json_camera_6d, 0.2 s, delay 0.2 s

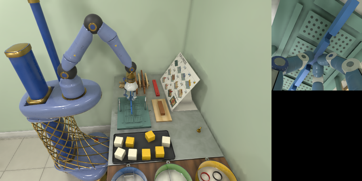R -31 57 1147, 0 81 59, 100 -4 5, 4, tips 0 -13 147, 6 6 145, -6 6 144. Base. Camera 817, -2 -80 -60
{"arm": {"position": [-0.031, 0.057, 1.147], "rotation": [-0.066, -0.587, 0.807, 0.998, -0.039, 0.054], "gripper": 0.004, "thumb": [0.000, -0.013, 0.147], "index": [0.006, 0.006, 0.145], "middle": [-0.006, 0.006, 0.144]}, "base": [0.000, 0.000, 0.000]}

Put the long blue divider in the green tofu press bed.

{"arm": {"position": [-0.019, 0.095, 1.127], "rotation": [-0.066, -0.576, 0.814, 0.998, -0.049, 0.047], "gripper": 0.000, "thumb": [0.000, 0.001, 0.140], "index": [-0.005, -0.003, 0.137], "middle": [0.005, -0.003, 0.137]}, "base": [0.000, 0.000, 0.000]}
